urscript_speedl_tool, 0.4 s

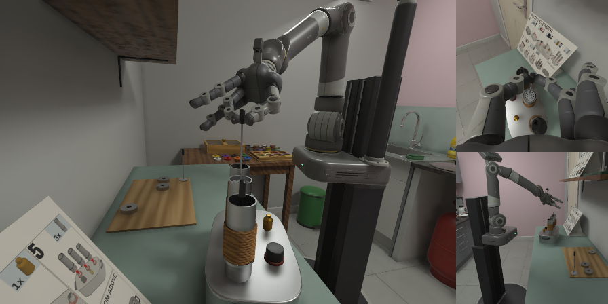R 34 31 445, -31 55 -78, -93 0 38, 6, tips 0 -15 175, 30 102 174, 0 14 178, -30 94 176. Base. Camera 419, 1 24 97, 100 -4 0

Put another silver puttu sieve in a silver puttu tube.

speedl(in_tool([-0.099, -0.003, 0.064, -0.01, 0.01, -0.02]), a=5)
rq_move(255)
set_thumb([0.000, 0.000, 0.000])
set_index([0.000, 0.000, 0.000])
set_middle([0.000, 0.000, 0.000])
set_ring([0.000, 0.000, 0.000])
set_base([0.000, 0.000, 0.000])
